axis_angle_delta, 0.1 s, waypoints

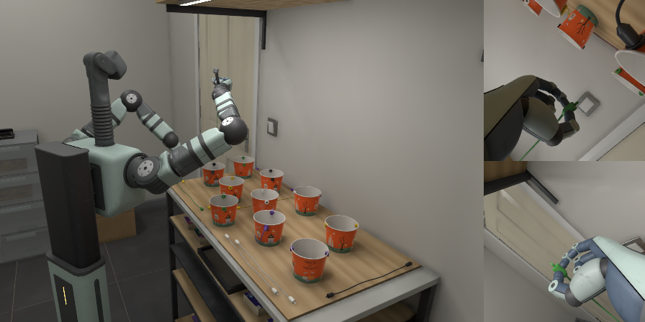R 585 -91 518, 34 93 17, 94 -34 -1, 2, tips 16 28 90, 17 46 92, 6 38 52, -8 36 47. L 589 -92 200, 99 17 -1, -17 99 1, 1, tips 15 -28 90, 17 -46 92, 6 -38 53, -9 -36 47. Base. Camera -690 -1033 677, 80 51 -32, 54 -84 2

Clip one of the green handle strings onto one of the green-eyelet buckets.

right position: -0.1 -0.1 0.0; gripper: 0.0; thumb: 0.1 1.0 -0.5; index: 0.1 -1.1 -0.8; middle: 0.0 0.0 0.0; ring: 0.0 -0.1 0.1
left position: 0.0 -0.1 0.0; gripper: 0.0; thumb: 0.1 -1.0 -0.6; index: 0.1 1.0 -0.7; middle: 0.0 0.0 0.0; ring: 0.0 0.0 0.0
base: 0.0 0.0 -6.5
